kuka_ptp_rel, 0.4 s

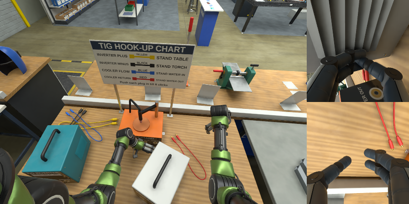R joints 2 22 81 -29 -85 -110, 640 -268 190, 6 14 -99, -32 94 12, 23, tips 0 -20 145, 12 19 147, -12 20 147. L joints 4 6 74 29 -82 -107, 477 68 96, -9 -93 -36, 11 35 -93, 0, tips 0 4 141, 12 6 140, -12 6 140. Torso joints 834. Base. Camera 120 23 978, 66 11 -74, 17 -99 0

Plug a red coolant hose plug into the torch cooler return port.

R: PTP_REL {A1 -0.13, A2 0.03, A3 -0.03, A4 -0.09, A5 -0.06, A6 0.10}
R: GRIP(23.3)
L: PTP_REL {A1 0.01, A2 0.16, A3 -0.20, A4 0.13, A5 -0.11, A6 -0.19}
L: SET_thumb({thumb_x 0.0, thumb_y 1.0, thumb_z -0.2})
L: SET_index({index_x 0.0, index_y -2.0, index_z 0.3})
L: SET_middle({middle_x 0.0, middle_y -2.4, middle_z 0.5})
SET_base({forward -0.1, left -0.3, turn_left -0.05})
